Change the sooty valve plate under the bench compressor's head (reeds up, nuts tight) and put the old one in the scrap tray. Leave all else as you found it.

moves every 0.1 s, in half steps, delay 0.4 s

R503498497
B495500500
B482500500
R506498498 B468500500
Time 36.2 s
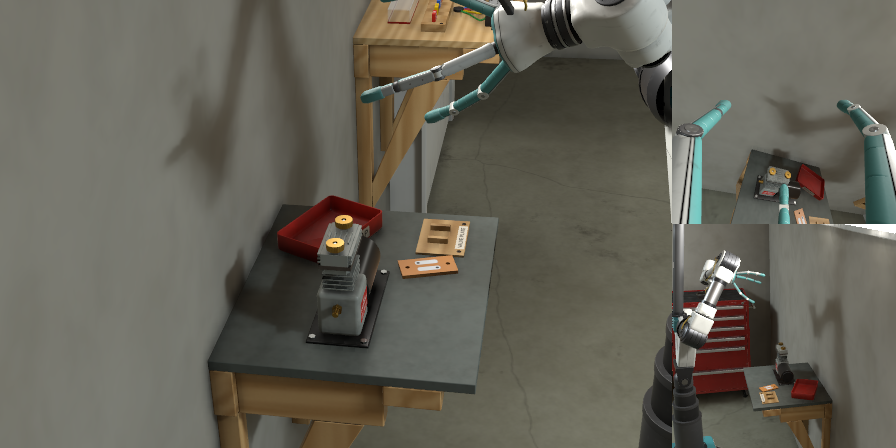C531 R516638576413537533537504593175t500404700i583548700m417548700e575590642

B461500500
B467500499
B481500499
hold
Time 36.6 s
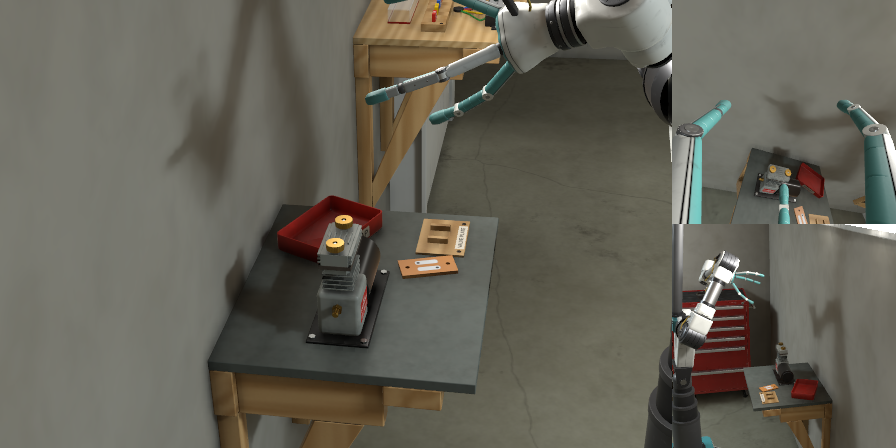C531 R521638576413538533537504593175t500404700i583548700m417548700e582590642

hold
hold
hold
hold
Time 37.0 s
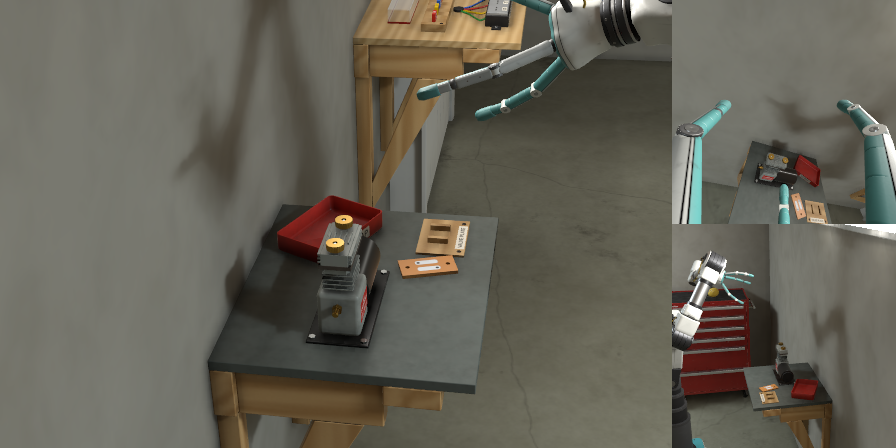C531 R531638576413537533537504593175t500404700i583548700m417548700e591590642

hold
R493512505494502500500t500502500i498499500m502499500
R484526513482506503500t500508500i493496500m507496500
R470544522455518507500t500512500i490494500m510494500
